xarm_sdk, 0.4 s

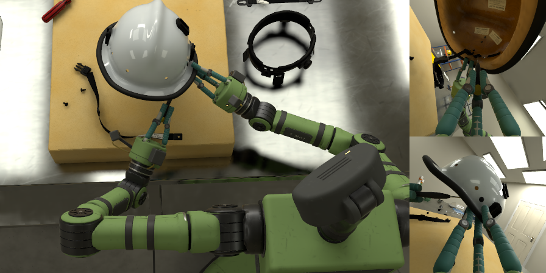R 513 262 1161, 39 81 44, 23 -55 80, 18. L 416 331 1142, 82 -41 39, -17 48 86, 10. Camera -249 333 2586, 38 -6 -92, -5 -100 4
right.set_servo_cartesian([512.9, 261.7, 1160.9, 61.2, -23.7, 166.5])
right.set_gripper_position(151)
left.set_servo_cartesian([415.5, 331.5, 1142.1, 65.7, 19.0, 54.8])
left.set_gripper_position(79)

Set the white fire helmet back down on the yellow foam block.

right.set_servo_cartesian([511.9, 261.9, 1163.0, 60.2, -23.4, 166.9])
right.set_gripper_position(0)
left.set_servo_cartesian([415.6, 336.5, 1142.7, 65.6, 18.7, 54.4])
left.set_gripper_position(3)
